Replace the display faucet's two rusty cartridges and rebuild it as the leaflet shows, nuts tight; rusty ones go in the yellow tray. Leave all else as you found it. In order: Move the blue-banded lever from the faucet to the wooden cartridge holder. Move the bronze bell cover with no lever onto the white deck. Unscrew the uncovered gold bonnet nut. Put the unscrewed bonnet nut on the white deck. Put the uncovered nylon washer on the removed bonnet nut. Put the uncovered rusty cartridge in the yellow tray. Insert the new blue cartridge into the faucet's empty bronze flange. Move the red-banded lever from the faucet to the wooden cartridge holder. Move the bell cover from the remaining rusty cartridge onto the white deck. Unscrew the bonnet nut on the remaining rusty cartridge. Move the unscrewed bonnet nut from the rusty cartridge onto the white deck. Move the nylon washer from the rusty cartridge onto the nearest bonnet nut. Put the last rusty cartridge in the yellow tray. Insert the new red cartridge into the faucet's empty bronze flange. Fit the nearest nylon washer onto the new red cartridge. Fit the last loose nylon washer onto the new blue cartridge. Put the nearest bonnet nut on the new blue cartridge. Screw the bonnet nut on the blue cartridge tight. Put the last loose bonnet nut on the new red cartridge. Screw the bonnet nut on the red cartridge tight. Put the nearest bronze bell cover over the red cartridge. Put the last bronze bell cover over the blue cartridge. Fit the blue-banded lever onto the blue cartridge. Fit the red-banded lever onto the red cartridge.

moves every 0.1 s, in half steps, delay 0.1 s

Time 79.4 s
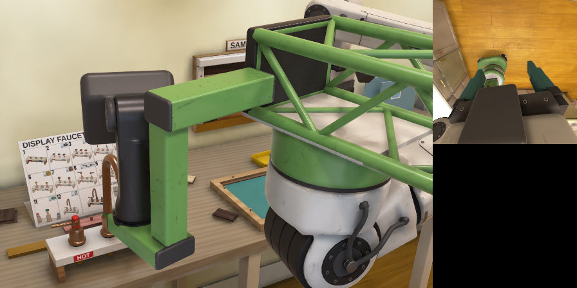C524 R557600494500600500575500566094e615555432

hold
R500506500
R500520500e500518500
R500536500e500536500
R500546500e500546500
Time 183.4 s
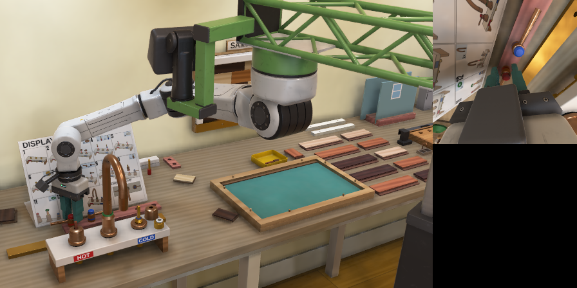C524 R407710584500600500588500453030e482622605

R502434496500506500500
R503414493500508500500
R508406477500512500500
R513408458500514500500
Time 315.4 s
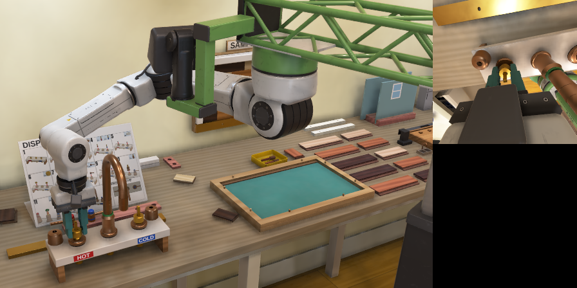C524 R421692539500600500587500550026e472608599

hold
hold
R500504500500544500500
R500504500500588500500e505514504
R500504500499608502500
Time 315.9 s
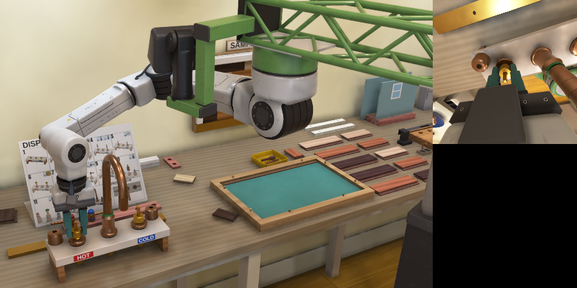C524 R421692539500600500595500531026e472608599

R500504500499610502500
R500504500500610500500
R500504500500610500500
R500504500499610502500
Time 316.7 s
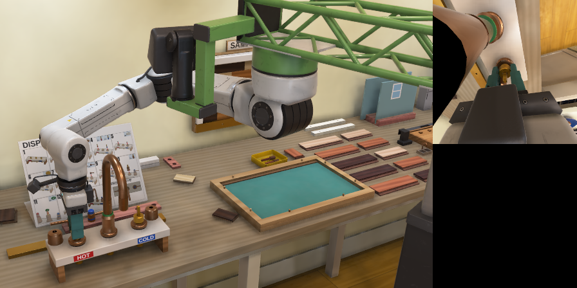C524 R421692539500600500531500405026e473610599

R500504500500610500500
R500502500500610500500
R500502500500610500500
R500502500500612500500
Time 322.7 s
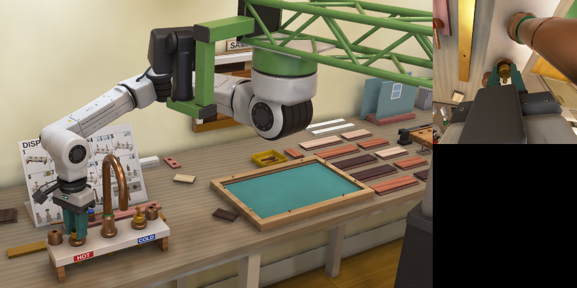C524 R421692539500600500579500439026e473610599

R500500500498610499500
R500500500500608500500
R500498500498608499500
R498498499497610501500
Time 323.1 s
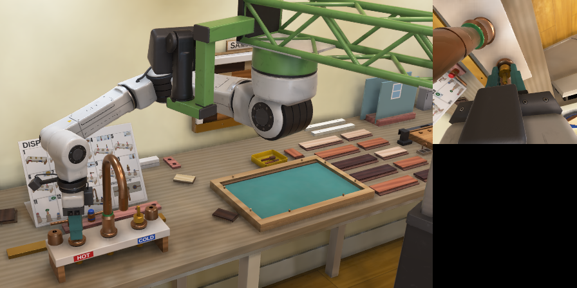C524 R422692539500600500512500401026e473610599

R500498500500610500500
R500498500500608500500
R500498500499608502500
R500498500499610502500
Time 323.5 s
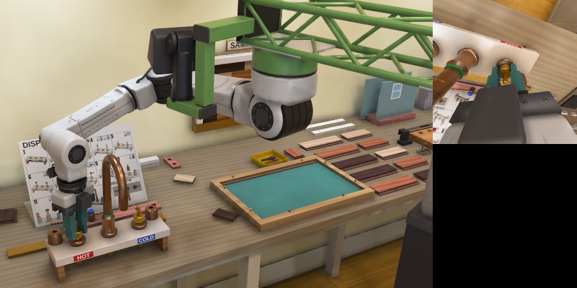C524 R422692539500600500437500422026e473611599

R500498500500610500500
R500498500500608500500
R500498500499608502500
R499498502500602500510
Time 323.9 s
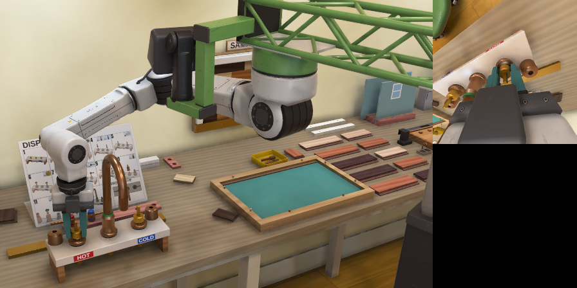C524 R421692539500600500401500490026e473612599

R499498502500568500509
R500498500499522502500
R500498500499464502500
R502500501500418500500
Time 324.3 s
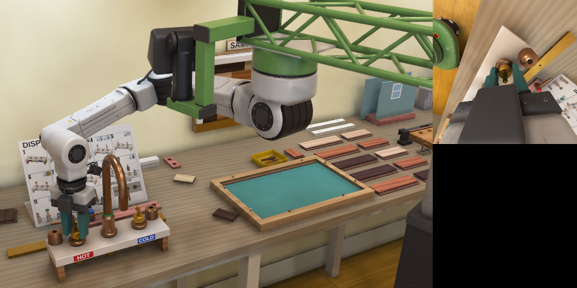C524 R421692539500600500403500525036e473612599

R500500500500394500500
R500500500500390500500
R501498498502390501500
R500498500502392501500
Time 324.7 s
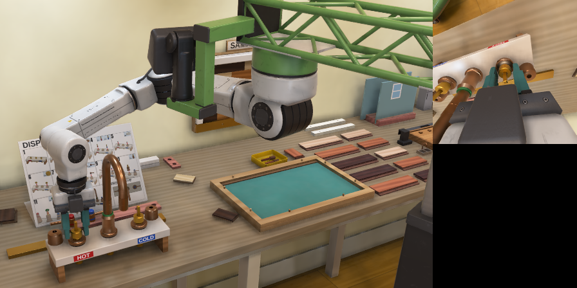C524 R421692539500600499408500462035e473611599

R500498500500392500500
R500500500500392500500
R501500498500390500500
R501500498500390500500
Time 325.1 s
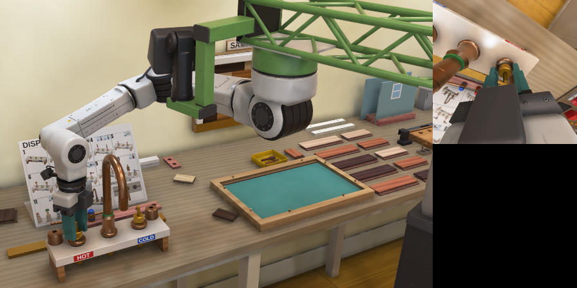C524 R421692539500600500471500404035e473610599

R502500501500390500500
R502500501500392500500
R500498500500392500500
R500498500500392500500
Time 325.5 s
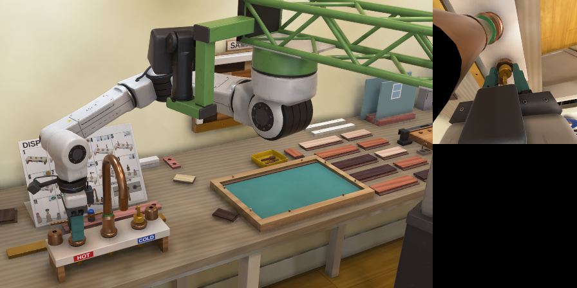C524 R422692539500600500548500412035e473609599

R500498500500390500500
R500500500500390500500
R500500500500392500500
R500500500500392500500
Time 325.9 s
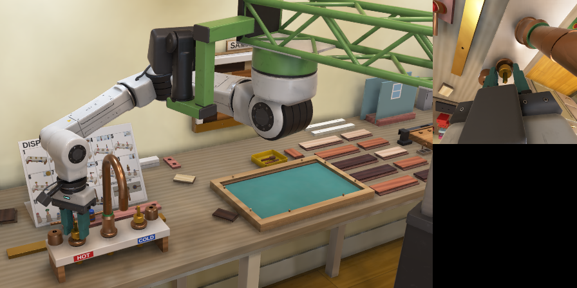C524 R421692539500600500596500473035e472609599

R501498498500390500500
R501498498500390500500
R500500500500392500500
R500500500500392500500
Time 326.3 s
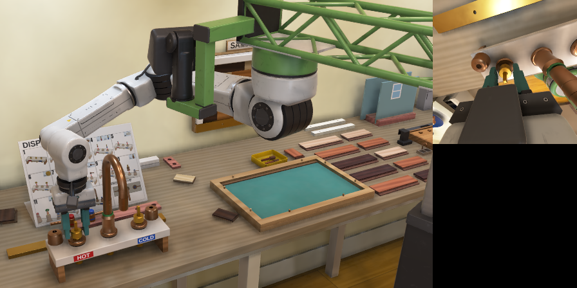C524 R421692539500600500591500541035e472608599

R500500500500392500500
R500500500500390500500
R500500500500390500500
R502498501500398500465
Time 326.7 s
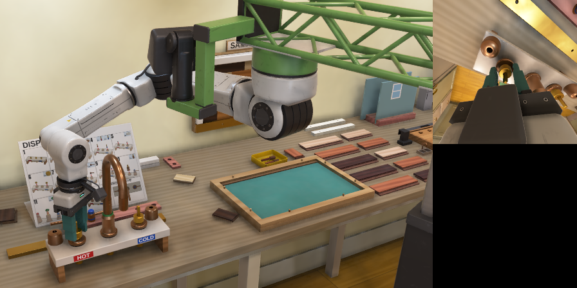C524 R421692539500600500526500597035e472608599

R502498501500434500500
R500500500500472500500
R500500500500492500500
hold
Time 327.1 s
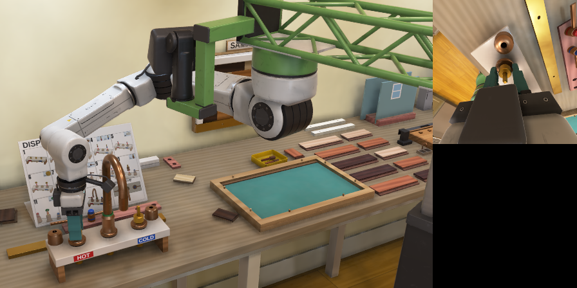C524 R421692539500600500485500599029e472607599

hold
hold
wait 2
R500500500500544500500e502510501
R500500500500588500500
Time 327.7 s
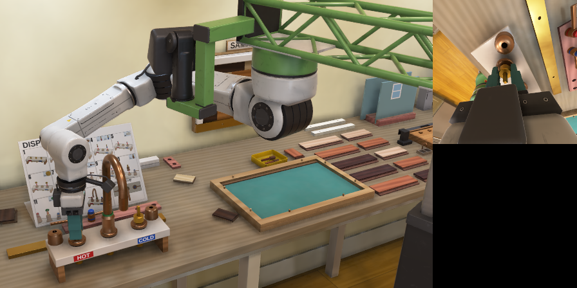C524 R421692539500600500485500599026e472608599

R500500500500608500500
R500498500500608500500
R500498500500610500500
R500498500500610500500
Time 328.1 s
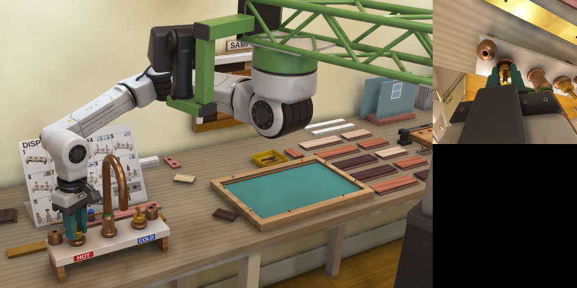C524 R421692539500600500560500580026e473609599

R500498500500608500500
R500498500498608499500
R500498500498610499500
R500498500498610499500
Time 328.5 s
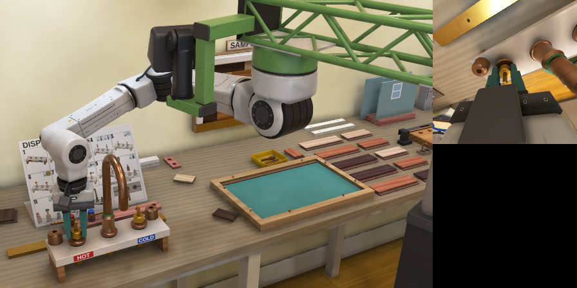C524 R421692539500600500599500513026e473609599

R500498500498610499500
R500498500498608499500
R500498500498608499500
R500498500498610499500
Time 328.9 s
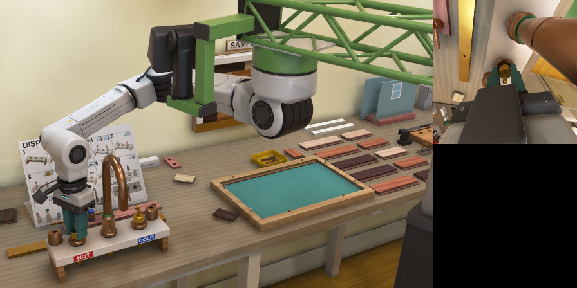C524 R421692539500600500585500447026e473610599

R500498500498610499500
R500498500498610499500
R500498500498608499500
R500498500497608501500
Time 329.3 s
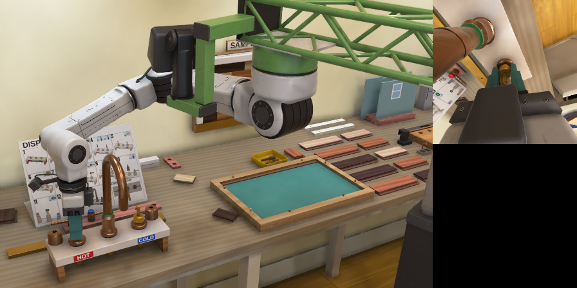C524 R422693539500600500511500401026e473610599

R500498500497610501500
R500498500497610501500
R500498500499610502500
R500498500499608502500
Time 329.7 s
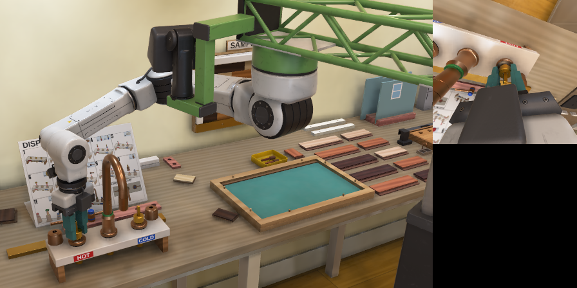C524 R422693539500600500445501416026e473611599

R500498500499608502500
R500498500499610502500
R500498500499610502500
R500498500499602502510
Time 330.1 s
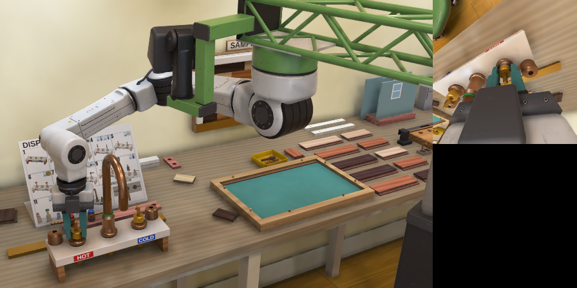C524 R421693539501600500400501490026e473612599

R500498500499566502509
R500498500499522502500
R500498500499464502500
R500498500500418500500
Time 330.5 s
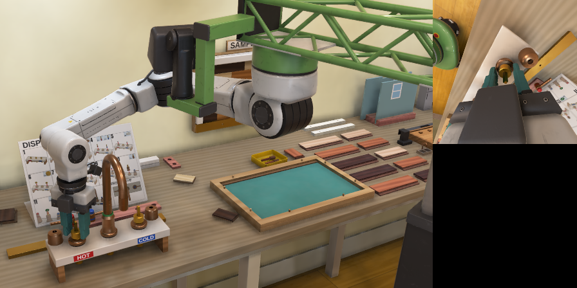C524 R421692539500600500403500525036e474613599

R500498500500394500500
R500500500500390500500
R502500501500392500500
R501500498500392500500
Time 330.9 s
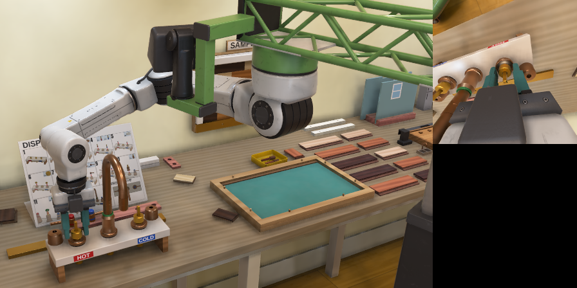C524 R421692539500600500408500462035e473612599

R501498498499390502500
R500498500499390502500
R500498500500392500500
R500500500502392501500
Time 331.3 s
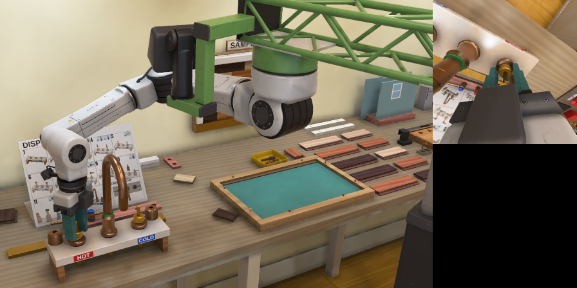C524 R421692539500600500472500404035e473611599

R500500500502390501500
R502500501500390500500
R500500500500392500500
R500500500500392500500
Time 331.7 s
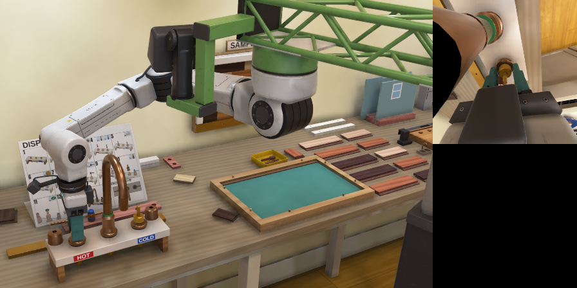C524 R421692539500600500548500412035e473609599

R501498498500390500500
R500498500500390500500
R500498500500392500500
R500500500500392500500e500506500
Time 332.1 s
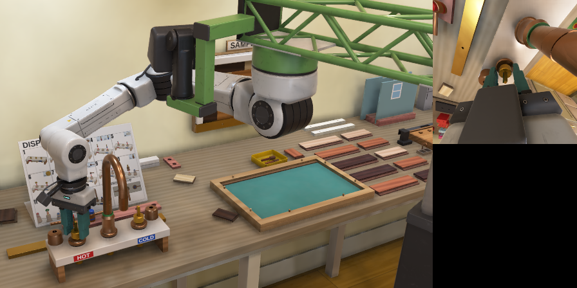C524 R421692539500600500596500473035e472608599

R500500500500390500500
R500500500500390500500
R500498500500392500500
R501500498500392500500
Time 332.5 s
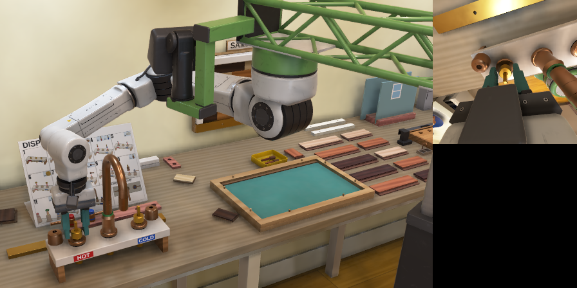C524 R421692539500600500587500550035e473609599

R500498500500392500500
R500498500500390500500
R500500500500390500500
R500500500500398500465
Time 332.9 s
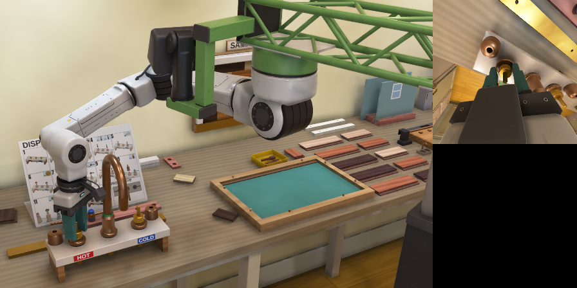C524 R421692539500600500525500597035e472608599

R502500501500434500500
R502500501500472500500
R500500500500492500500
hold
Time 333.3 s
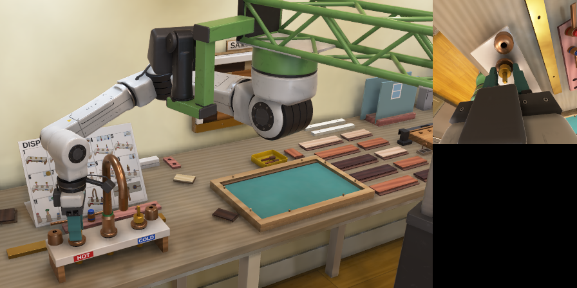C524 R421692539500600500485500599032e473608599

R500498500
hold
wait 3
R500498500500544500500
R500498500500588500500
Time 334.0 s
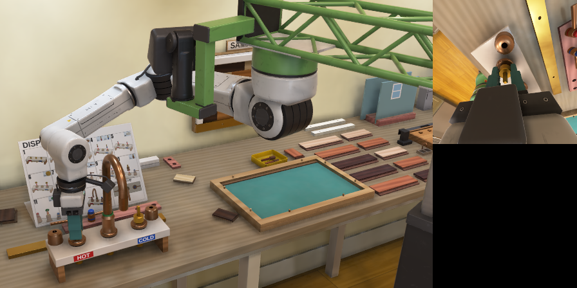C524 R421692539500600499485501599026e472608599

R500498500500608500500
R500498500500608500500
R500498500500610500500
R500498500500610500500
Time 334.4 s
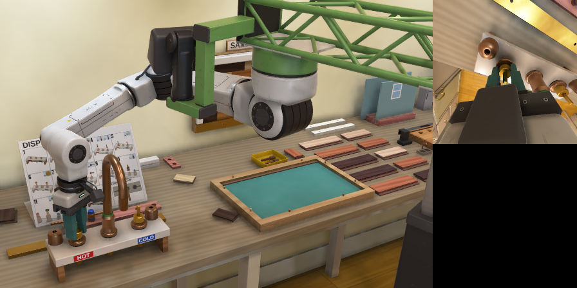C524 R421692539500600500544500590026e473608599

R500498500500608500500
R500498500498608499500
R500498500498610499500
R500498500498610499500e502510501
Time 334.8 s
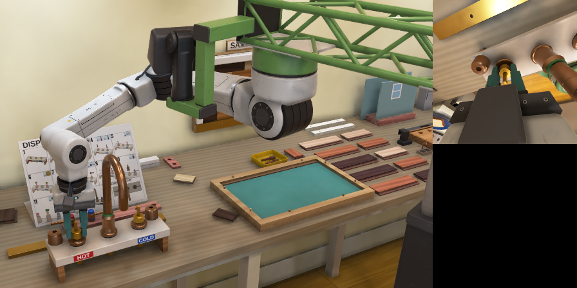C524 R421693539500600500597500523026e473608599

R500498500498610499500
R500498500498610499500
R500498500498608499500
R500498500498608499500
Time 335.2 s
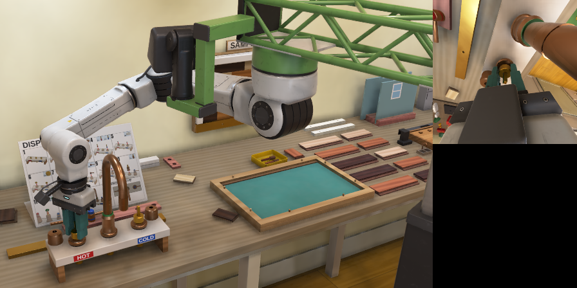C524 R421693539500600500589500455026e473609599

R500498500498610499500
R500498500498610499500
R500498500498608499500
R500498500498608499500
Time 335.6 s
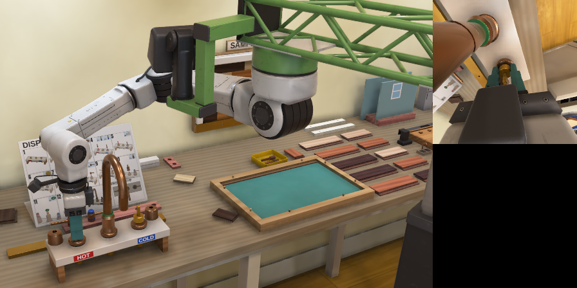C524 R422693539500600501521501402026e473610599

R500498500497610501500
R500498500497610501500
R500498500497610501500
R500496500497610501500
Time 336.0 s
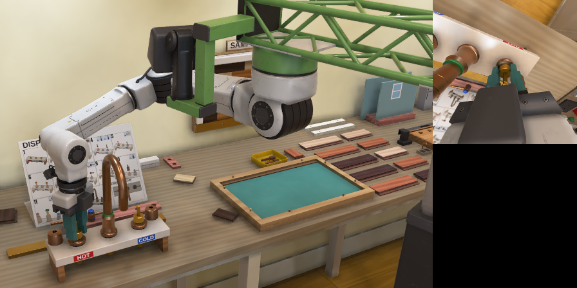C524 R422693539500600501445501416026e473611599

R500496500497608501500
R500496500499608502500
R500496500499610502500
R500496500499602502510
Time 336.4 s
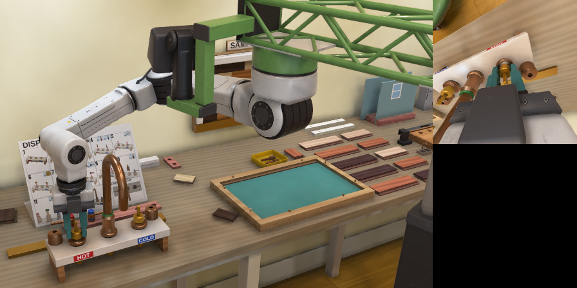C524 R421693539501600500402501480026e473612599

R500496500499566502509
R500496500499522502500
R500496500499464502500
R500500500499418502500
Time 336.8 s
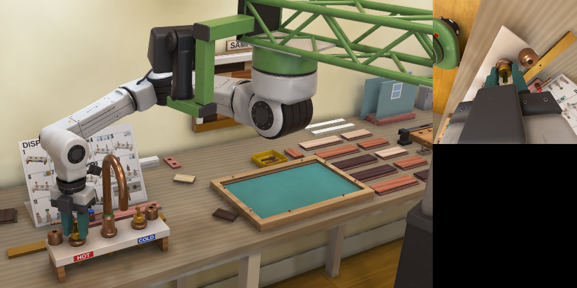C524 R421692539500600500404500528036e473612599

R502500501500396500500
R502500501500390500500
R500500500500390500500
R500500500499392502500
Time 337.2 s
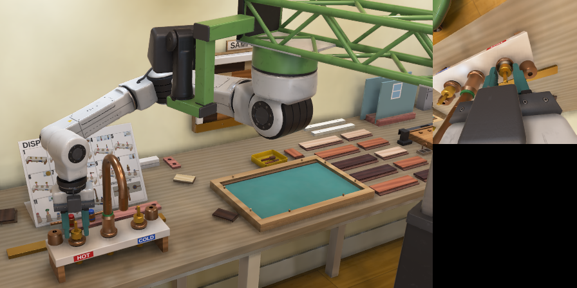C524 R422692539500600500408500462035e473611599

R501498498499392502500
R500498500502390501500
R500500500502390501500
R500500500500392500500
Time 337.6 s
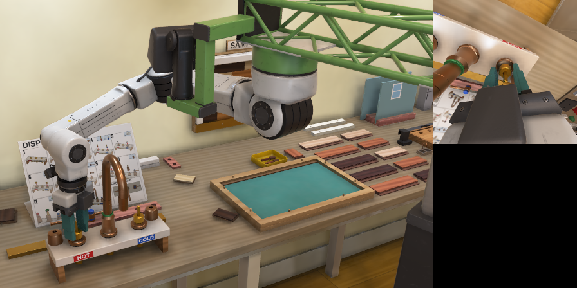C524 R421692539500600500462500407035e473610599

R500500500500392500500
R500500500500390500500
R501500498500390500500
R501498498500392500500e500504500
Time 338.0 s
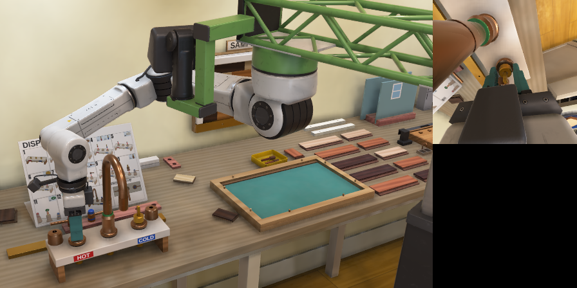C524 R421692539500600500539500408035e473609599

R500498500500392500500
R500498500500390500500
R500498500500390500500
R500500500500392500500
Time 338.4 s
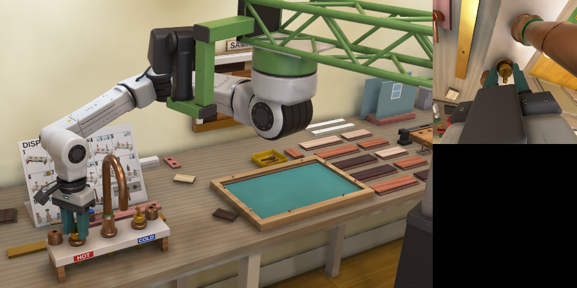C524 R421692539500600500593500464035e473609599

R500500500500392500500
R500498500500390500500
R500498500500390500500
R500500500500392500500
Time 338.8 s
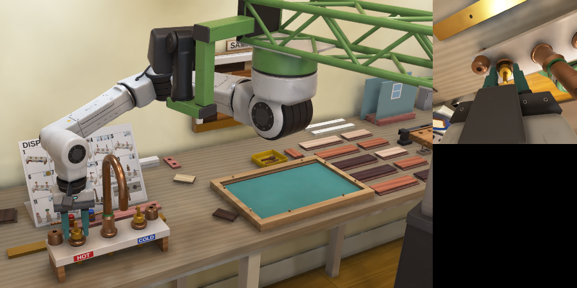C524 R421692539500600500591500541035e472609599

R501500498500392500500
R501500498500392500500
R502500501500390500500
R502500501500398500465
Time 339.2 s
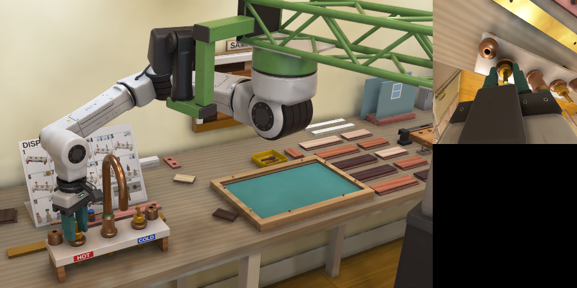C524 R421692539500600500535500594035e472608598

R500498500500432500500
R500498500500478500500
R500500500500534500500
R500500500500580500500
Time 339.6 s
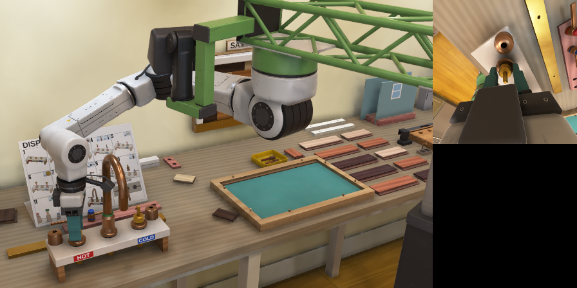C524 R421692539500600500487500599035e472608599

R500500500500600500500
R500500500500604500500
R500500500500604500500
R500500500500604500500
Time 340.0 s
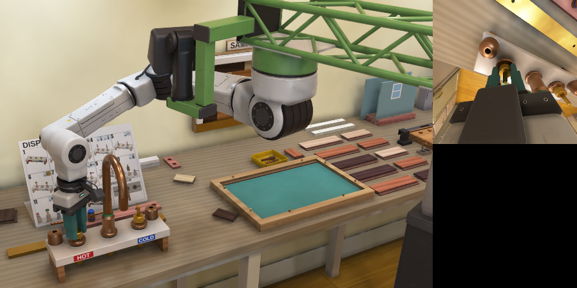C524 R421692539500600500550500587026e472608599

R500500500500604500500
R500500500500604500500
R500500500500606500500e505510504
R500500500500598500500
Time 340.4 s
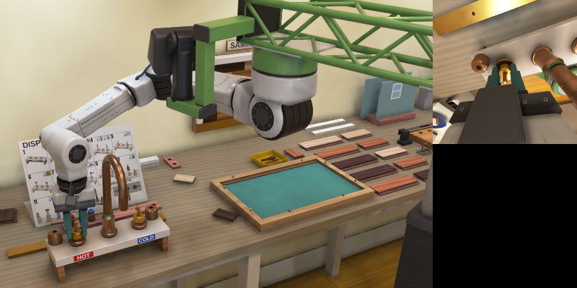C524 R421692539500600500596500529026e472608599

R500500500500564500500
hold
hold
hold
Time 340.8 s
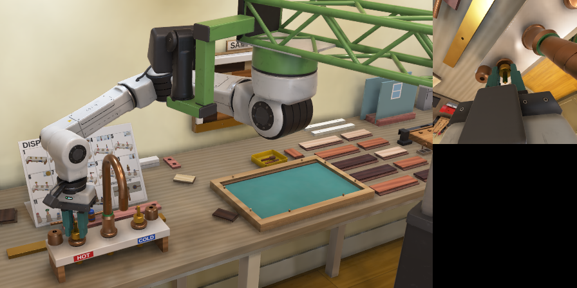C524 R421692539500600500599500484026e473609599

R500500500498548499500
R500500500498594499500
R500500500498616499500
R500500500498610499500
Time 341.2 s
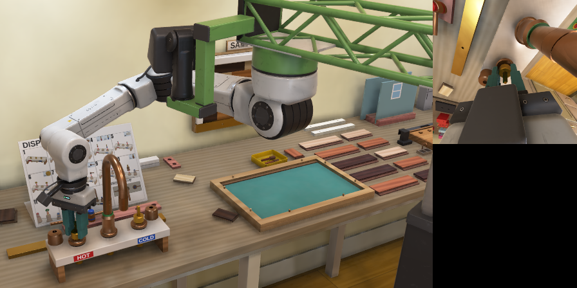C524 R421692539500600500589500455026e473610599

R500500500500574500500
R500498500500534500500
hold
hold
